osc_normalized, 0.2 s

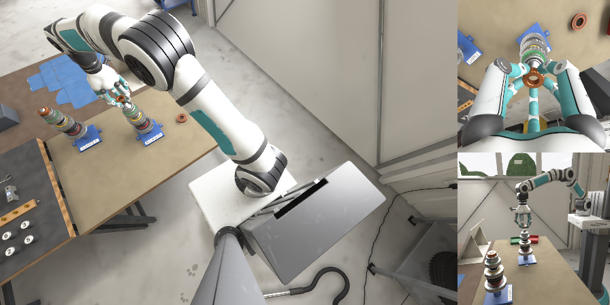R 641 287 1083, -1 0 -100, -99 -11 1, 33, tips 0 -25 145, 23 -7 146, 14 19 146, -15 20 146, -24 -8 146. Base. Camera -8 158 1644, 32 -21 -92, -53 -85 0

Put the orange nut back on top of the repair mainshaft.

[0.000, 0.000, -0.005, 0.000, 0.000, 0.000, 0.77, 0.000, 0.000, 0.000, 0.000, 0.000, 0.000, 0.000, 0.000, 0.000, 0.000, 0.000, 0.000, 0.000, 0.000, 0.000, 0.000, 0.000, 0.000]
